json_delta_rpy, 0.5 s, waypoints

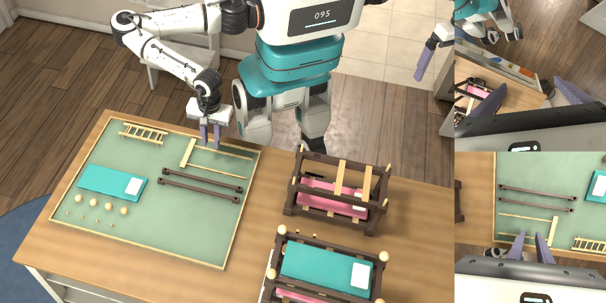R 265 -381 121, 0 0 -100, -57 -82 -1, 28. L 380 280 333, 0 0 -100, 0 100 0, 128. Base. Camera 1118 -606 1235, -57 19 -80, 31 95 0

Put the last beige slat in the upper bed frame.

{"right": {"position": {"x": -58.9, "y": -67.9, "z": -67.1}, "rotation": {"roll": -0.2, "pitch": 0.2, "yaw": 0.0}}, "left": {"position": {"x": 0.1, "y": 0.1, "z": 0.0}, "rotation": {"roll": 0.1, "pitch": 0.0, "yaw": 0.0}}, "base": {"forward": 0.1, "left": 0.0, "turn_left": 0.0}}
